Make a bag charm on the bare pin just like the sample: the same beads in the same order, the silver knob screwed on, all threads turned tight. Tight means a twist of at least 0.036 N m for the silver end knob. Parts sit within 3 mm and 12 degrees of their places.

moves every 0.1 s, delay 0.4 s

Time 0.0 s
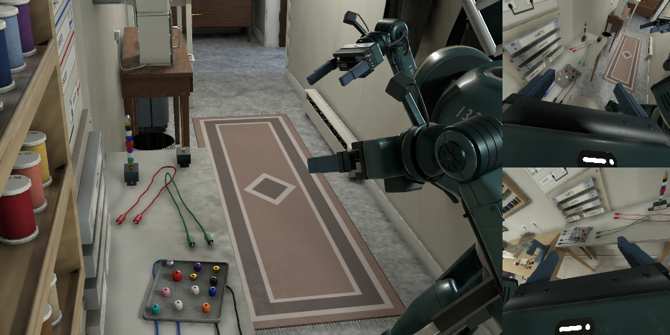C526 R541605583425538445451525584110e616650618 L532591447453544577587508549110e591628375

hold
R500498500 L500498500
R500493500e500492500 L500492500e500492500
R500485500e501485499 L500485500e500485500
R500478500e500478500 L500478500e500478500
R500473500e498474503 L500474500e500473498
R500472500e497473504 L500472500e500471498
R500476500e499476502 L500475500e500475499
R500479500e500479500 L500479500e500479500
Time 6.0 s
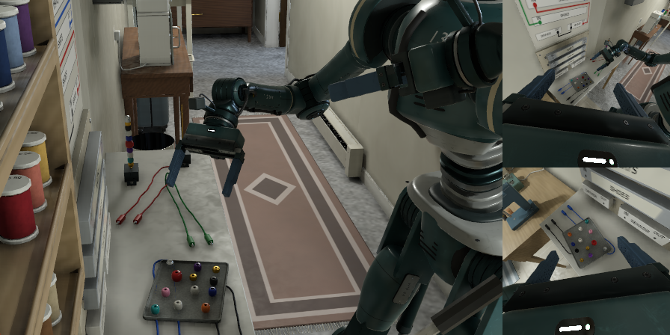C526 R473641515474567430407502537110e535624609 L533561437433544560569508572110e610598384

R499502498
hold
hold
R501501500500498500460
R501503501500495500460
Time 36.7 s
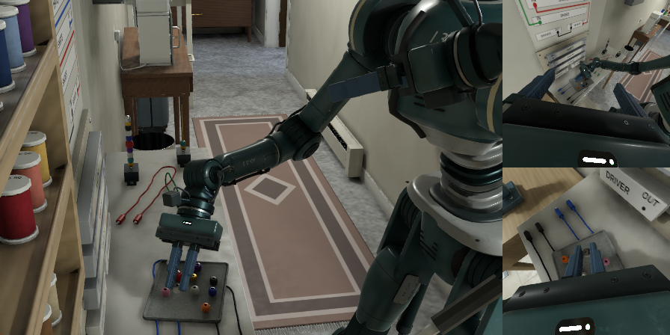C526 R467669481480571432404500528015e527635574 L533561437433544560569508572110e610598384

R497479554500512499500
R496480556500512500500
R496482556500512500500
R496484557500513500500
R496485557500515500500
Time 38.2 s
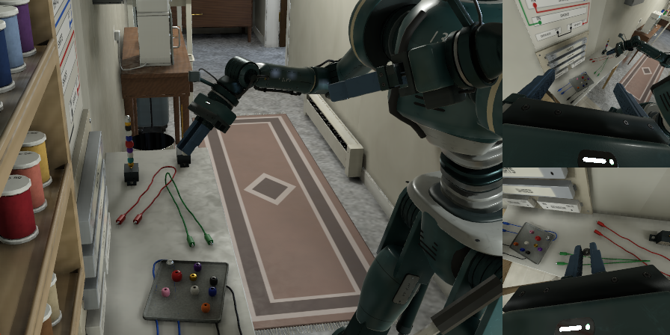C526 R462640567440571462447501585015e557617627 L533561437433543560569508572110e610598384

R497497561500515500500
R497497562501515500500
R497497562501515500500
R497497560500515500500
R498498556500514500500
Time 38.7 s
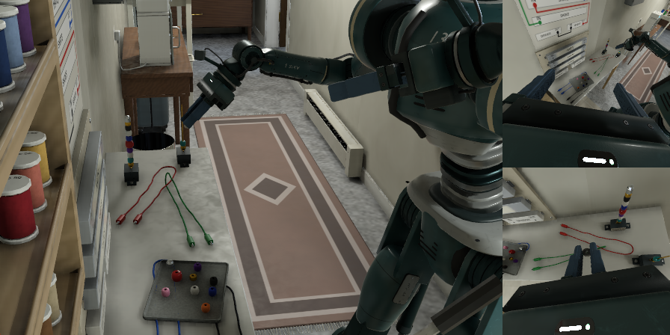C526 R461636599432571479470500595015e569615629 L533561437433544560569508572110e610598384

R498499549500512500500
R499499536501509500500
R499499522501506500500
R500500510
R500500503
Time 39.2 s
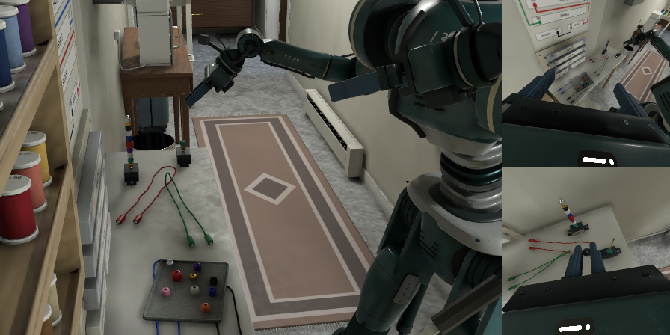C526 R460634630429571497496501600015e572615629 L533561437433544560569508572110e610598384

hold
R500500500
R499500500
R494502501
R488503501
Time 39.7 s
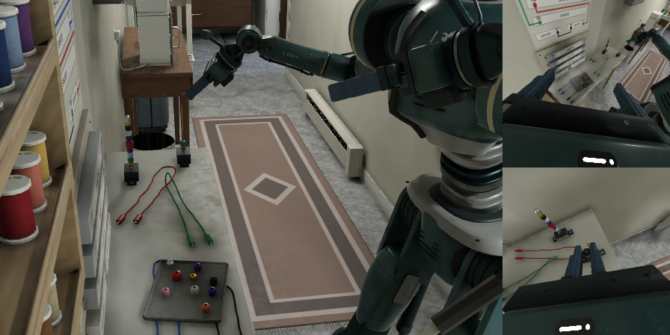C526 R460634641429571504505500600015e571614630 L533561437433544560569508572110e610598384

R485505501
R485506501
R491508501
R496509501
R500512500
R500516500
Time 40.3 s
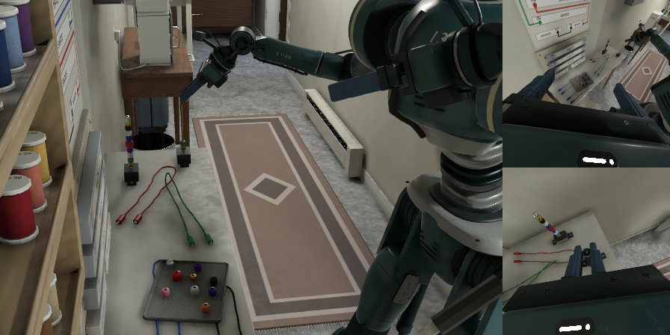C526 R455636641430571504505500600015e567613630 L533561437433544560569508572110e610598384

R500527500
R499538500
R500544500
R500542500
R500532500
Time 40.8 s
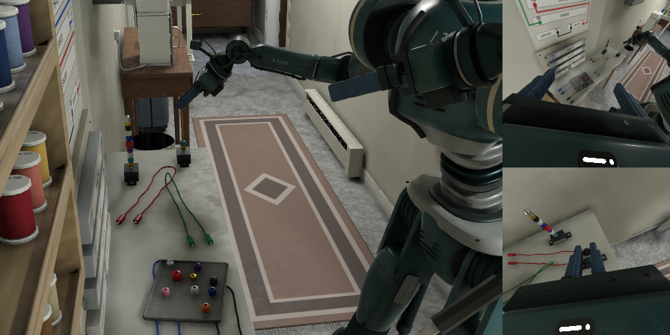C526 R453643642429571504505500600015e566614630 L533561437433544560569508572110e610598384

R500520500500500500510
R500509500
hold
hold
hold
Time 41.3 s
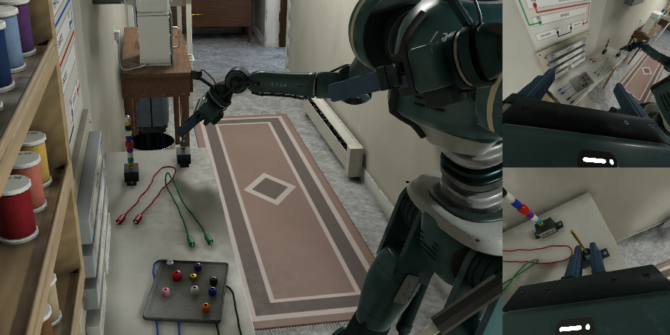C526 R453662642429571504505500600015e566620625 L533561437433544560569508572110e610598384

hold
R505498500
R512495499
R521491494500499500500
R527487487500497500500
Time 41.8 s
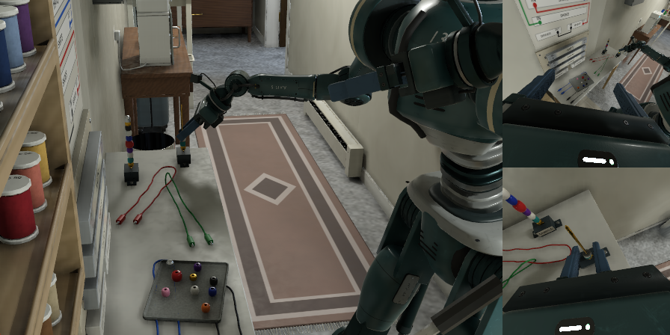C526 R453664641429571504505500600025e566621625 L533561437433544560569508572110e610598384

R522483470500492500500
R512481455500488499500
R505481447500486499500
R505481445500485499500
R506484445500485500500
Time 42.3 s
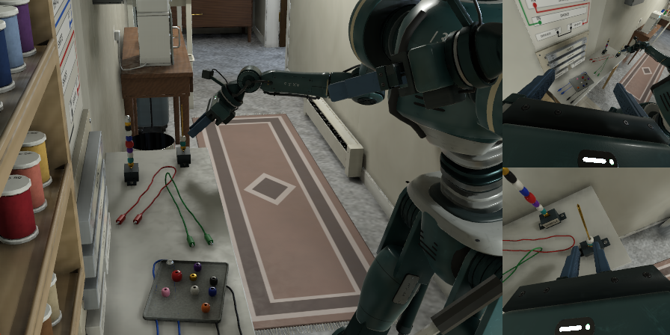C526 R463659638429571502502499600025e574620625 L533561437433544560569508572110e610598384

R506487444500486500500
R506490444500486499500
R506492443500484499500
R506495443500483499500
R507498443500483499500
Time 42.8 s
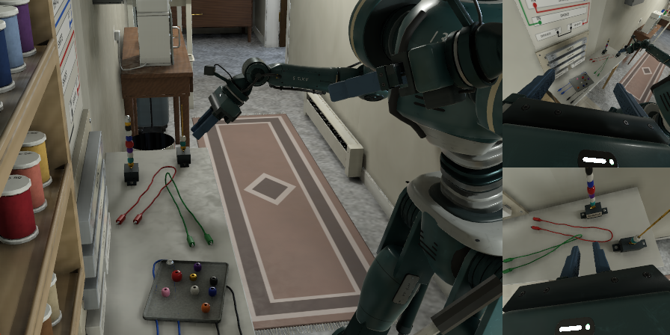C526 R466650610432571485477499597025e578618626 L533561437433544560569508572110e610598384

R507500443500484499500
R507503444500484499500
R507505444500485500500
R507508445500485500500
R508511445499485499500
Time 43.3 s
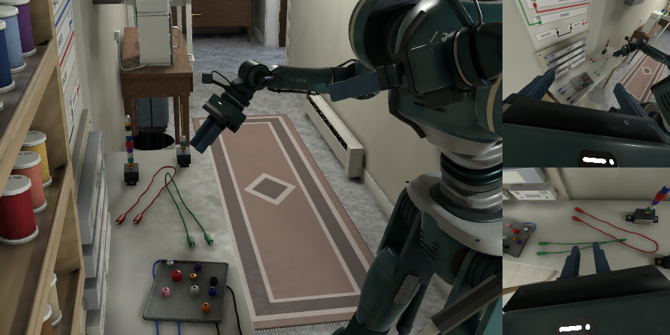C526 R468647581440573467451499587025e571617627 L533561437433544560569508572110e610598384

R507514446500486499500
R507516447500486499500
R507517447500485500500
R507519448500484499500
R507521450500485499500
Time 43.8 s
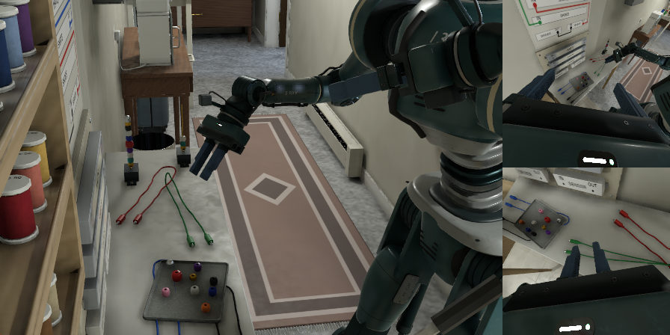C526 R472651551452573452429499571025e558621624 L533561437433544560569508572110e610598384

R506520455500487500500
R505518462500489500500
R503513473500493500500
R502508484500496500500
R502504492499498500500
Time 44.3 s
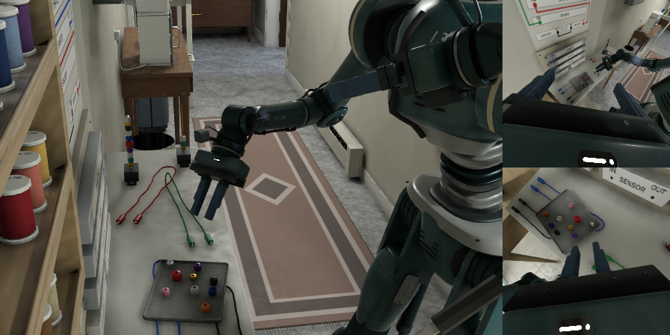C526 R475661524467574442413500549025e547630610 L533561437433544560569508572110e610598384

R501502498
hold
hold
hold
R498503496
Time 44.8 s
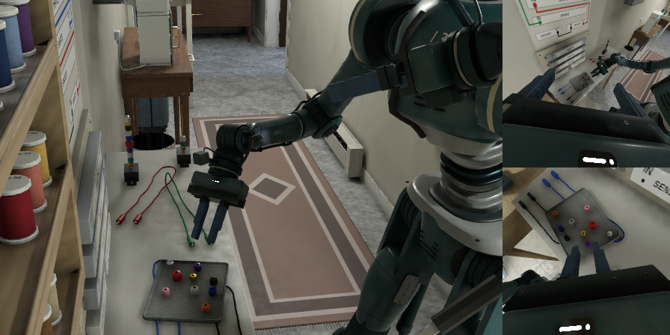C526 R476666513473574439409500541025e542633602 L533561437433544560569508572110e610598384

R496506491
R493511486
R492515484
R494518488
R497517494
R499515498
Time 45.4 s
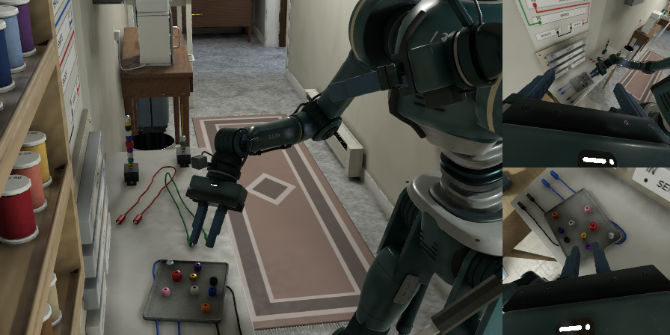C526 R475668511473574439409500541025e542634600 L533561437433544560569508572110e610598384

R500513500
R500507500
R501503500
hold
R500500500501500500495
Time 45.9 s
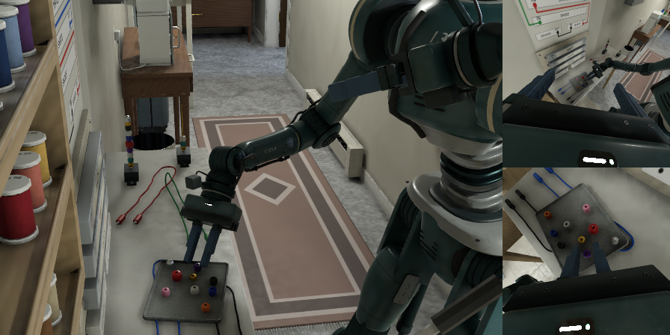C526 R473676507473574439409500541025e541636594 L533561437433544560569508572110e610598384

hold
R500499500500500500495
R500500500500500500495
R500500500500500500495
hold
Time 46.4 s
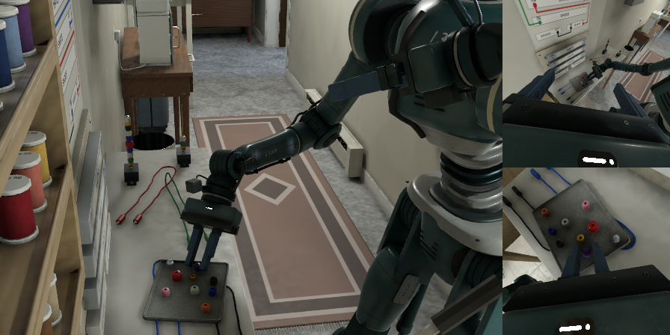C526 R473678507473575439409500541020e541637594 L533561437433544560569508572110e610598384

R500500500500500500495
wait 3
R500494500
R500487502
R498477509500502500500e501497507
R497470518500505500500
R496469532500508500500
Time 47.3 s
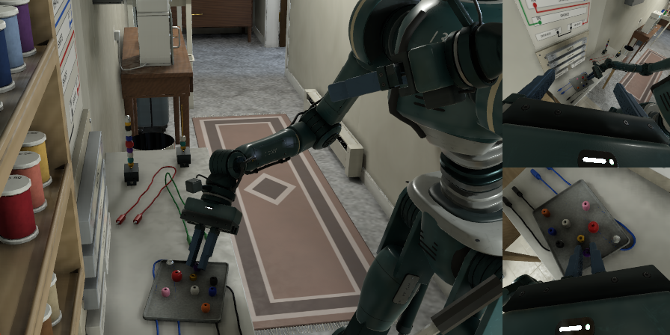C526 R473677507473575439409500541015e541637594 L533561437433544560569508572110e610598384

R495470543500511500500
R494472549500513499500
R494473550500513500500
R494475551500512500500
R494477552500512500500e517482529
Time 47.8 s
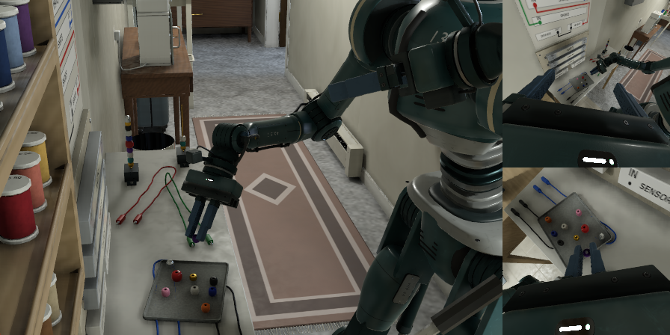C526 R472664517467574442413500548015e542634600 L533561437433544560569508572110e610598385

R493479553500513500500
R493481554500514500500
R493483555500515500500
R493484555500516500500
R493487556500516500500
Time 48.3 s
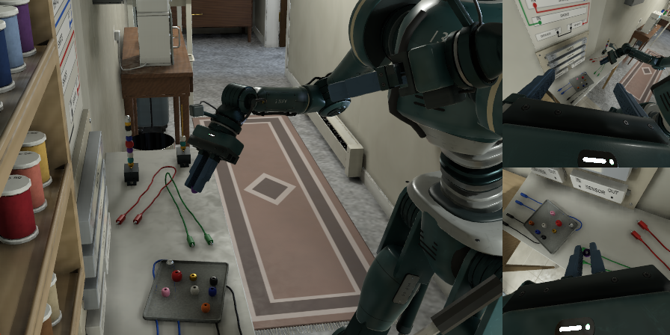C526 R469650544455574451426500567015e549625617 L533561437433543560569508572110e610598385

R493488557500515499500e520494508
R493490558501515499500
R493491559501515500500
R493493559501515500500
R493494559500515500500
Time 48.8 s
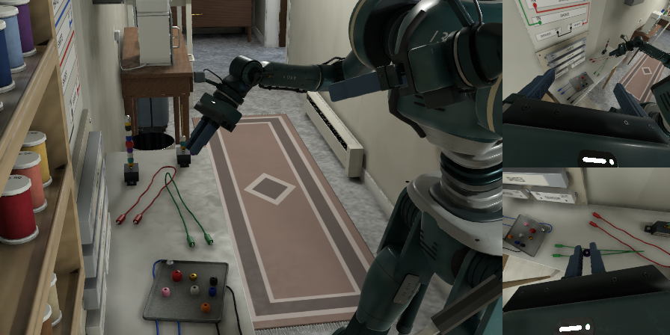C526 R466642573443574464447500585015e561616627 L533561437433543560569508572110e610598385

R493494559500515500500
R494495559500516500500
R494496559501516500500
R494497559501516500500
R494497555501515500500
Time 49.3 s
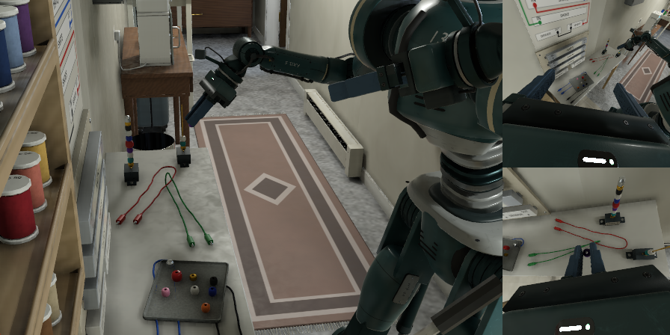C526 R463637604436574480471500596015e569615629 L533561437433544560569508572110e610598384

R495498547500513500500
R497498534500509500500
R498499521500505500500
R499499510501503500500
hold
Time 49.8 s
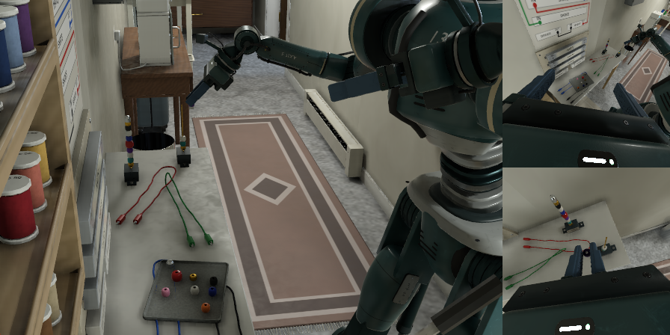C526 R460635633433574498498500600015e570614630 L533561437433544560569508572110e610598384

hold
hold
hold
R494502500
R489503501
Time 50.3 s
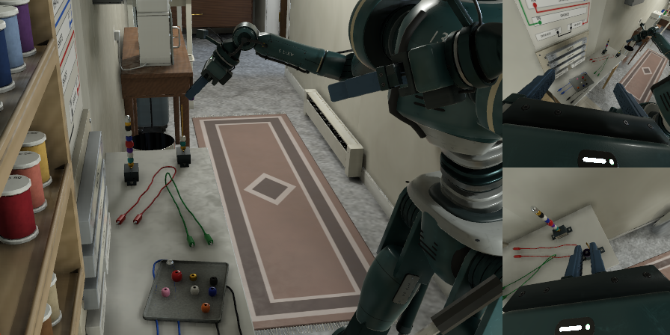C526 R460634641433574504505500600015e568613630 L533561437433544560569508572110e610598384

R485504501
R485505501
R490507500
R496508500
R499510500
R500513500
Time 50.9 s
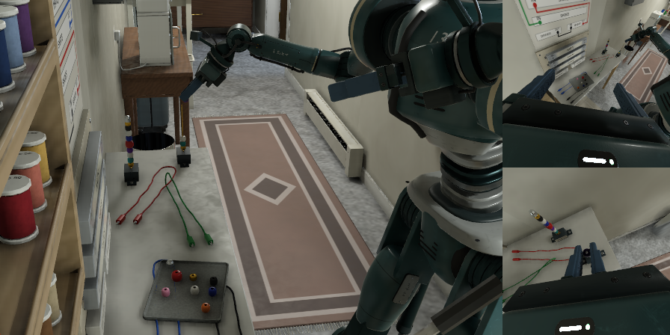C526 R455636641434575503505500600015e565612631 L533561437433544560569508572110e610598384

R500523500
R500532500
R500538500
R500537500
R500529500
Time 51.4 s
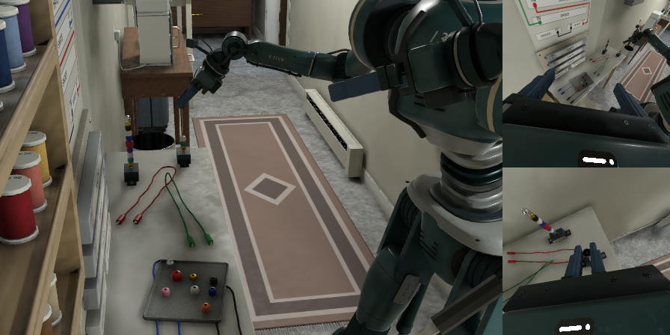C526 R453642641433574504505500600015e563613630 L533561437433544560569508572110e610598384

R500518500500500501510
R500509500
hold
R500500500
hold
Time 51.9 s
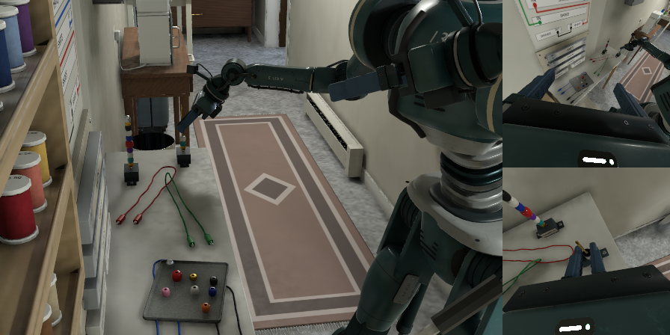C526 R453659641433574504505500600015e564618627 L533561437433544560569508572110e610598384

hold
R505498500
R512495499500500500505
R521490494500499500500
R526485487500497500500
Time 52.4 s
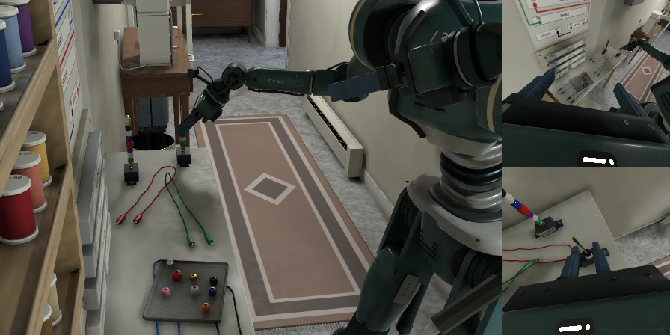C526 R453660641433574504505500600025e564619626 L533561437433544560569508572110e610598384

R519480472499493500500
R509476457499489500500
R502474449500487500500
R501475448500486500500
R501477447500486499500
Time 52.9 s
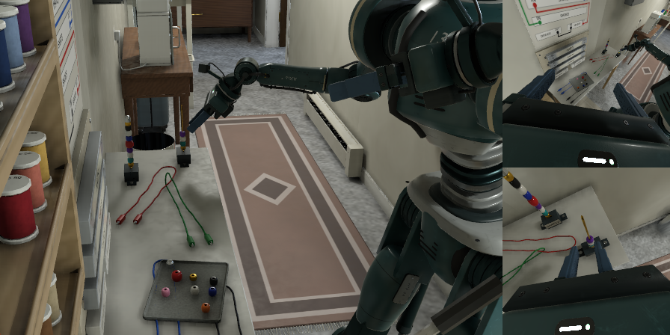C526 R462655638433574502502500600030e572619627 L533561437433544560569508572110e610598384

R502480446499486500500
R502484445499486500500
R502488444499486500500
R502491443500485500500
R503494443500484500500
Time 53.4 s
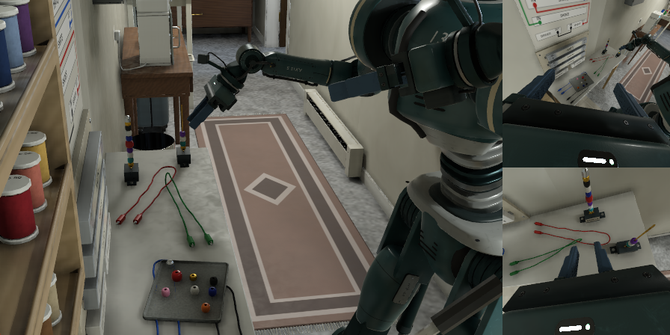C526 R463642611434574486479500598030e573616629 L533561437433544560569508572110e610598384

R503498442499484500500
R503501443499485500500
R503505443499485501500
R503508444499485501500
R503511445499485500500
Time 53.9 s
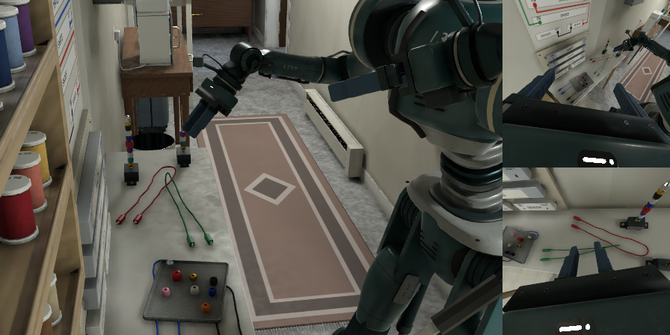C526 R464637582440574469454500589030e564614630 L533561437433544560569508572110e610598384

R502514446500486500500
R502518447500486500500
R503521447499486501500
R503523449499486501500
R502525450499487500500
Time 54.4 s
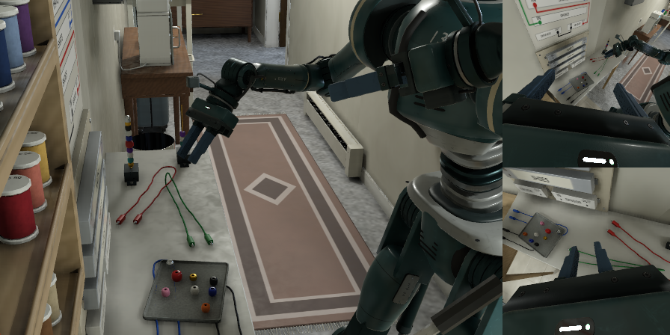C526 R465641552450574454432500574030e550615626 L533561437433544560569508572110e610598384

R502527451500487500500
R503529453500487500500
R503527458500489501500
R502524465499491501500
R501517475499493500500
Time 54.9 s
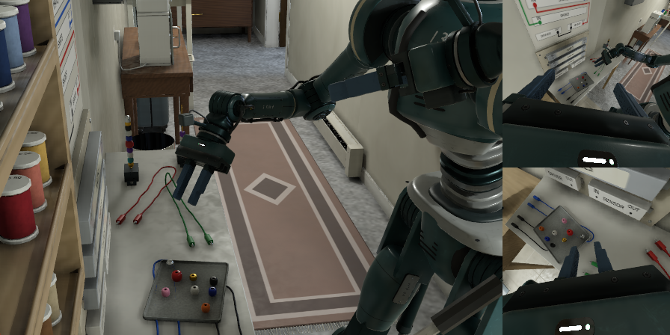C526 R466652528461573444418500557030e539626611 L533561437433544560569508572110e610598384

R500511485500496500500
R501505493
hold
hold
hold
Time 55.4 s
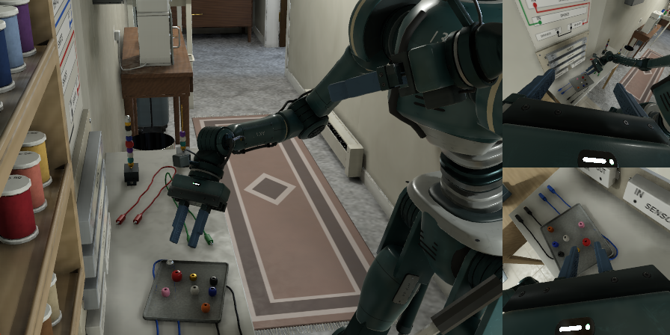C526 R467665507473573437408500539030e534632597 L533561437433544560569508572110e610598384

R497503496
R495507491
R493513485
R492517483
R493518487
R496517493
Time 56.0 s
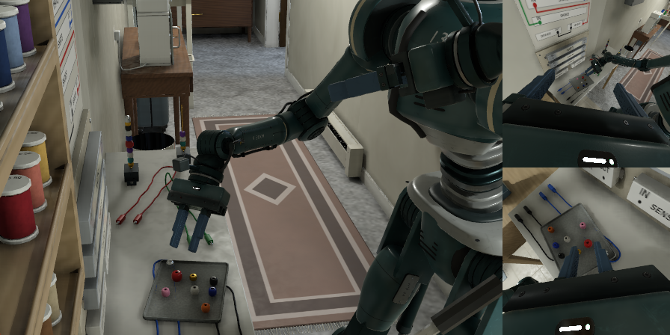C526 R467666505473573437408500539030e533632594 L533561437433544560569508572110e610598384

R500516498
R500513500
hold
R500502500
hold
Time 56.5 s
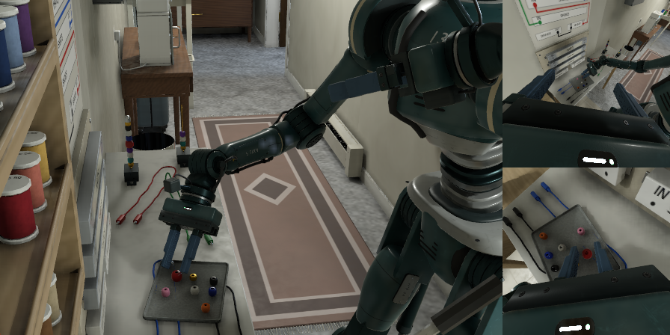C526 R463674499473573437408500539030e531634587 L533561437433544560569508572110e610598384

R500500500500500500495
R500500500
hold
R500500500500500500495
hold
R500500500500500500495
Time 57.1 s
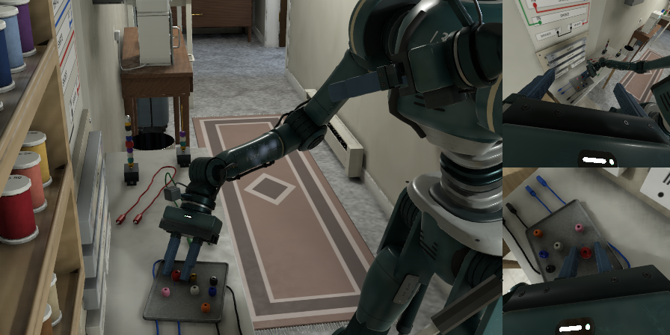C526 R464678499473573437408500539029e532635586 L533561437433544560569508572110e610598384

hold
hold
hold
hold
R500494500
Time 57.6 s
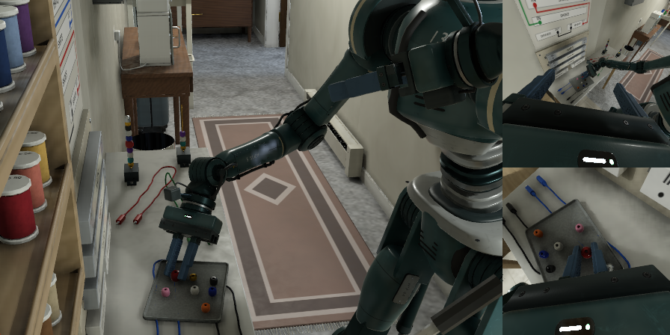C526 R464678499473573437408500539020e532635586 L533561437433544560569508572110e610598384

R500487501e501500501
R500477508500502500500
R500472517500504500500
R498470531500507500500
R498472542500510500500
R498473548500512500500
R499474549500512500500
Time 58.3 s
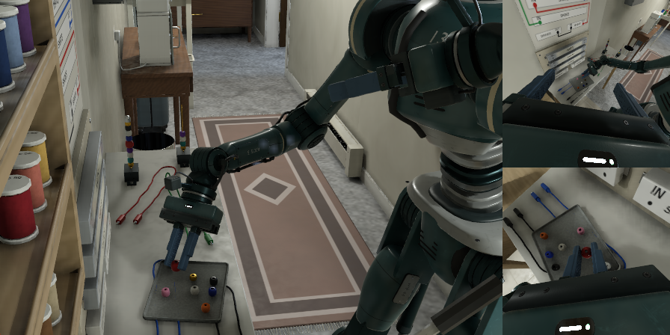C526 R464671501472573438409500541019e532634587 L533561437433544560569508572110e610598384

R498476550500512499500
R498477551500512499500
R498479552500512500500e518483532
R498481553500512500500e520482531
R498483553500513500500e521481529
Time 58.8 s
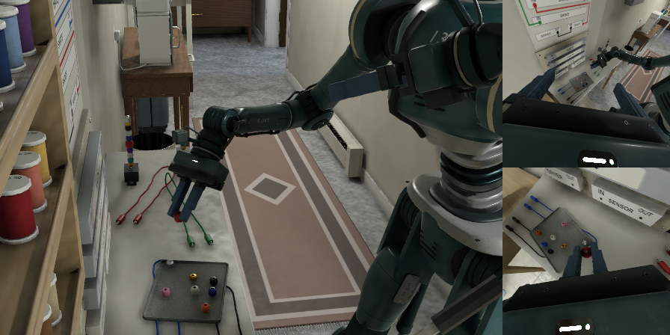C526 R463656524460573444418500558019e537629604 L533561437433543560569508572110e610598385

R497484554500514500500e522480527
R497487555500515500500e524481523
R497488555500515500500e525484519
R498489555500514500500e525488515
R498490556500514500500e525492510
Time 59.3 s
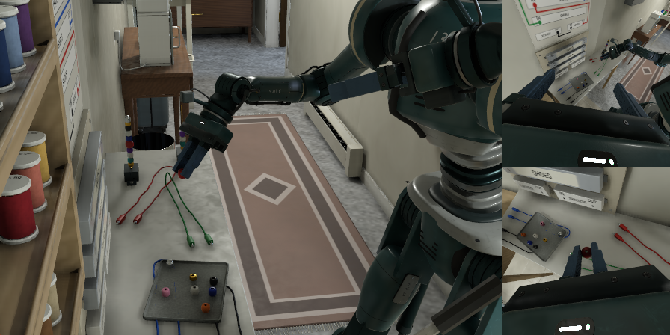C526 R462647549450573453432500573019e547620621 L533561437433543560569508572110e610598384

R498492557501514500500e524496506
R498493558501514500500
R498494558500514499500
R498495559500514499500
R498496559501514500500
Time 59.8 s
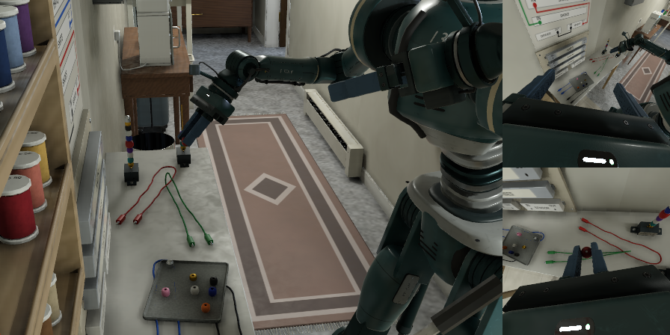C526 R461639580439572468455501589019e560612631 L533561437433543560569508572110e610598384

R498496558501515500500
R498496558500516500500
R499497558500515500500
R499499553500513500500
R499499545501511500500
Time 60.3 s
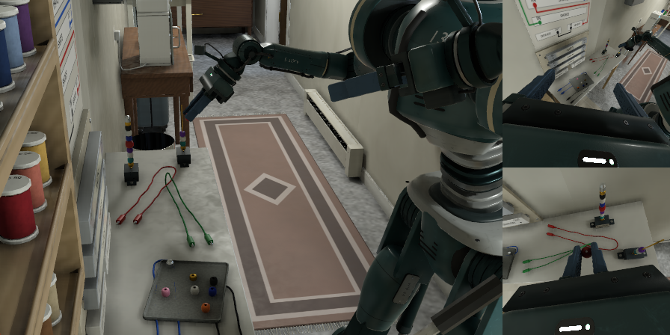C526 R461636611433573485478500598019e570612631 L533561437433544560569508572110e610598385

R499499532501509500500
R500498520501506500500
R500499509
R500500503
hold
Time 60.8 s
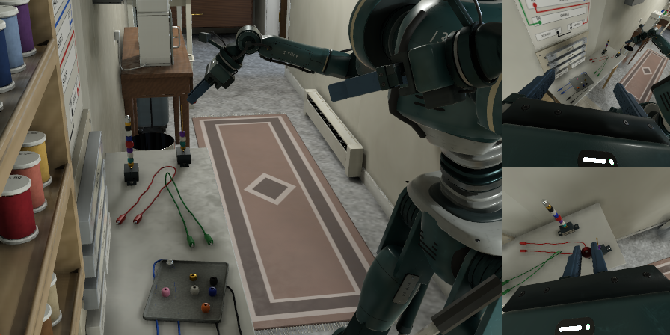C526 R461635637432573501501500600019e572612631 L533561437433544560569508572110e610598385

hold
R495501500
R489502501
R483503501
R481504501
R487506501
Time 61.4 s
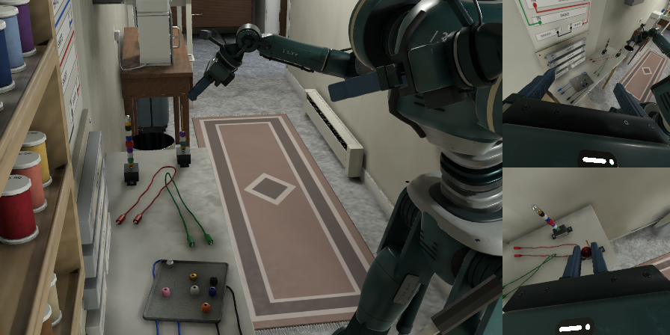C526 R461635641432573503505500600019e571612631 L533561437433544560569508572110e610598385

R494507501
R499509500
R500511500
R500517500
R500525500
